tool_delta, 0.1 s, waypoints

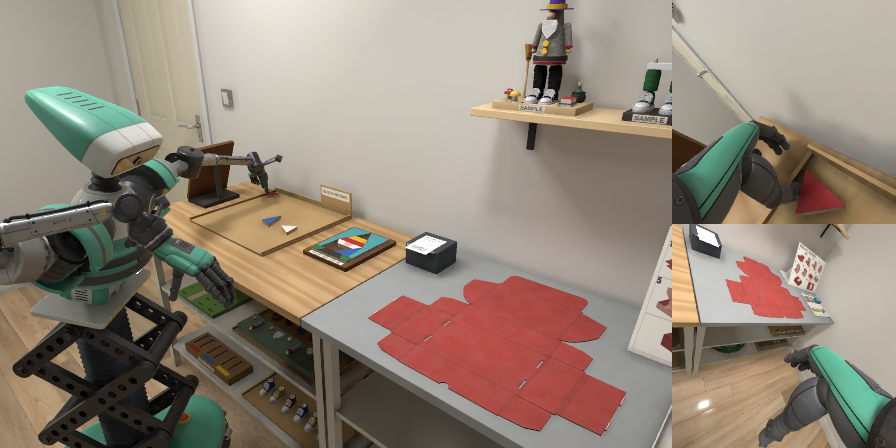R -286 499 826, 0 100 0, 100 0 -8, 96, tips 15 -12 123, 21 106 124, 4 106 125, -13 107 122, -28 104 102. L -341 689 2057, 13 97 23, 28 18 -94, 49, tips 15 -15 124, 24 -79 126, 7 -79 126, -10 -40 66, -21 -39 59. Base. Camera 725, -1 39 92, 100 3 0

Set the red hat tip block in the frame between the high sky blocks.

R500500500 L505506500499500500501t500501500i500500500m500501500r500500500l500500500 B500500500
